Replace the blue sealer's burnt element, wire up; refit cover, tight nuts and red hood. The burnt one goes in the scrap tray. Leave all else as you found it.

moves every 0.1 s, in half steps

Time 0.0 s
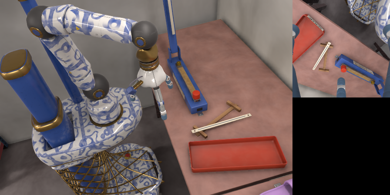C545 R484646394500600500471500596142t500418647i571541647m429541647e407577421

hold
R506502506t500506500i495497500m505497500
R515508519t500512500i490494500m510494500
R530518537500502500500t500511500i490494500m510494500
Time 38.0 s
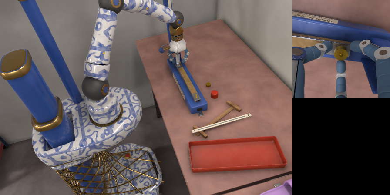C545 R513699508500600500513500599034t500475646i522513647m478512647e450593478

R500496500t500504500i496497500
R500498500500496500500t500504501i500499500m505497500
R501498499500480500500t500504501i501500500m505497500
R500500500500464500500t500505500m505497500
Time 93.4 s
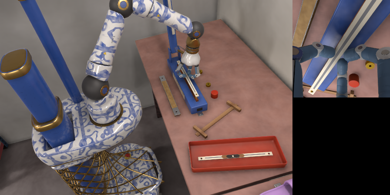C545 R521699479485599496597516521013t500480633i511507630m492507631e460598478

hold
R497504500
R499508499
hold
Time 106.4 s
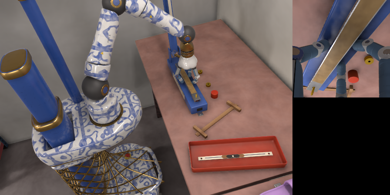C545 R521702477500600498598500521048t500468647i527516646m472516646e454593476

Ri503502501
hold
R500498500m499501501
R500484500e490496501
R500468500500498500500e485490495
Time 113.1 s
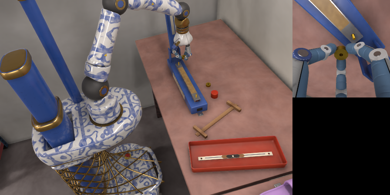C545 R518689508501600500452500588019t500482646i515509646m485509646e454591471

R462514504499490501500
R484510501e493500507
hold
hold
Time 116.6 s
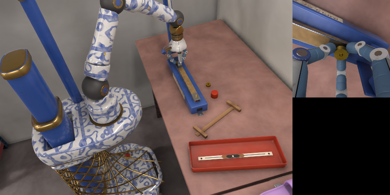C545 R513698508500600500489500599023t500481646i517509646m484510646e452592476

Rt500498500i502501500m498501500
R500500500500500500500t500494500i505503500m495503500
Rt500491500i508505500m491505500
hold
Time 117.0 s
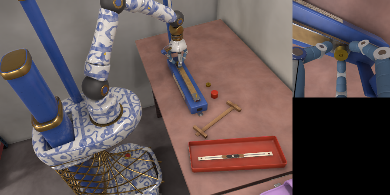C545 R513699508500600500489500599037t500473646i523512646m478513646e452592476

hold
Ri502502500
hold
R501498499500498500500
R516498493500488500500
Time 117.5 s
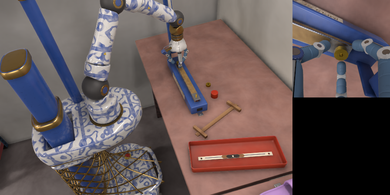C545 R513699508500600500489500599044t500471646i526515646m475515646e452592476

R528498492500480500500
R530500502500486500500
R527498513
R530500510i495498499e515518516
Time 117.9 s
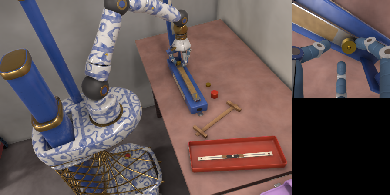C545 R518698509500600500479500598048t500471646i531517647m474515646e456594476

R534502501500500500500i493497499
R530502488i492494498
R520500475i493493498
R508500468
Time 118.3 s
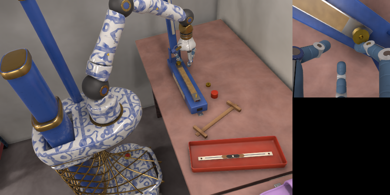C545 R524698507500600500479500598044t500471646i523520646m474515646e459597477

R495500466i498493499
R481502474i502495501
R472502485i506497502
R466502499i509498503
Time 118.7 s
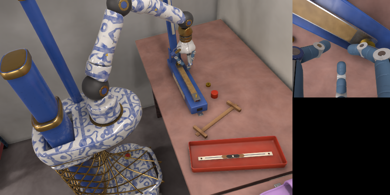C545 R522698502500600500479500598037t500471646i517511644m474515646e458594474

R467502512i511501503
R477502525i511505503
R491502531i510506502
R504502533i506510502
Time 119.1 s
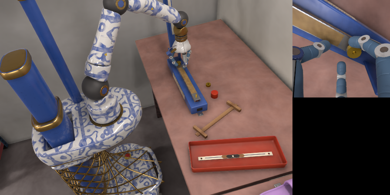C545 R517698506500600500479500598045t500471646i531507646m474515646e455593475

R518502527i500510501
R528502515i495508501
R531500501i492504500
R529500486i490500499
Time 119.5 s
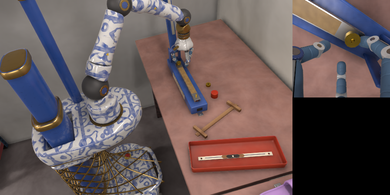C545 R522698509499600500479500598051t500471646i535521648m474515646e458596477

R522500476i489496498
R509500469i490492498
R496500467i492491498
R482502470i497489498
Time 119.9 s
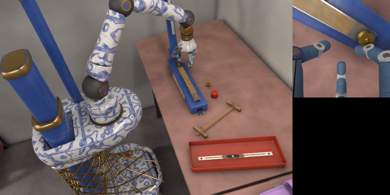C545 R524698504500600500480500598042t500471646i517522645m474515646e460595475

R471502481i504492500e479484495
R466504499i508495502
R469504514i511499503
R478504524i514503505
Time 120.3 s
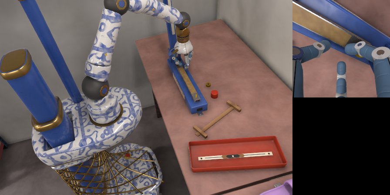C545 R519698503500600500479500598035t500471646i517505642m474515646e456593474

R487504529i514507505
R494504523i511511505
R498502513i505513503
Ri501511502
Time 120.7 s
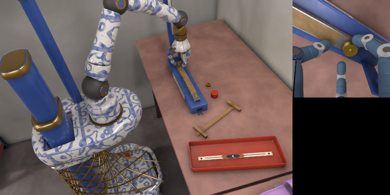C545 R517699507500600500479500598047t500471646i534512648m474515646e455593476

Ri498507500
Ri495502499
R508500509i494498499
R518500516i494497499
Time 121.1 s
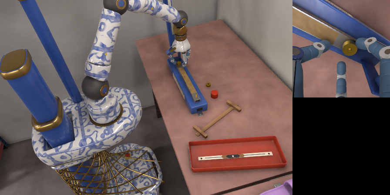C545 R517699508500600500479500598048t500471646i532517648m474515646e456594476

R529500513i492497498
R534500503i488498497
R534500489i481499497
R529500478i473497496
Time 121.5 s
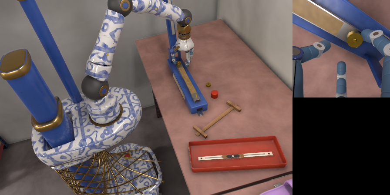C545 R522699508499600500478500598058t500471646i548518649m474515646e459597477

R519500471i467494494
R508500468i462487492
R496500470i458483490
R488500479i458477488
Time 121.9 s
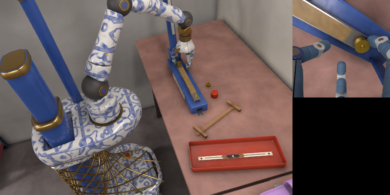C545 R521699504499600500479499598059t500471646i541533648m474515646e458594475

R483500491i458474486
R486498503i461472484
R494498517i464475483
R502498528i469483483
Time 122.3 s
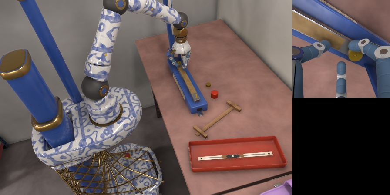C545 R517699504499600500479500598036t500471646i518504642m474515646e456593474

R511496534t500499501i481494489
R518500524i505506505
R527500510i522513513
R527498502i524514513e513514510
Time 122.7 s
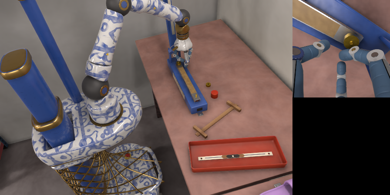C545 R521699509500600500479500598030t500469647i508505639m474515646e458596477

R516486499i518510508
R499476499500498500500i514507505
R475478497500488500500i511504503
R453488495500476500500i509502502
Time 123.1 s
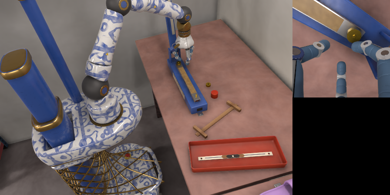C545 R521695509500600500476500597044t500469647i523517646m474515646e457594476

R452502493500468500500i507500501
R466512497500466500500i501500500
R483520500500468500500i497499499
R494520500500474500500i496499499
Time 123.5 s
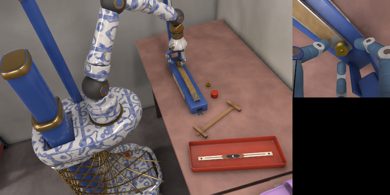C545 R513697508500600500454500589047t500469647i529516647m474515646e453591473

R499514499500486500500i497499499
hold
hold
Rt500501499
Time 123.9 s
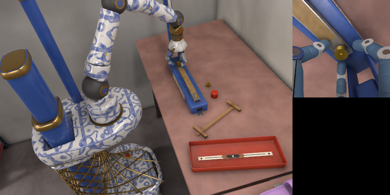C545 R513699508500600500448500585045t500470647i526515647m474515646e454592473

R500500500500506500500
R500500500500536500500
R503500500500564500500
R516498496500550500500
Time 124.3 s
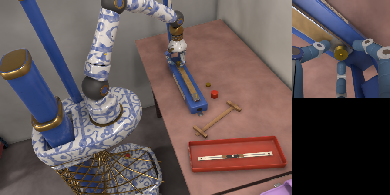C545 R513699508500600500470500596044t500471646i526515647m474515646e453592475

R528498492500520500500
R531500501e514516512
R527500513
R530500510500500500500i495498499
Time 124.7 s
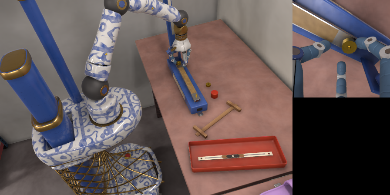C545 R518699509500600500479500598048t500471646i532517647m474515646e456595477

R533502499i492497499
R529500486i492495499
R522500476i493493498
R509500469i495492498
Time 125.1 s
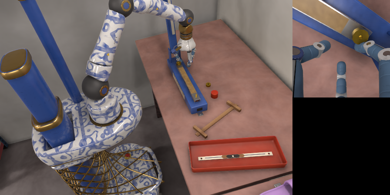C545 R524699507500600500480500598044t500471646i524520647m474515646e460597477

R495502466i497493499
R481502474i502495500
R472502485i506497502
R466502499i509498502
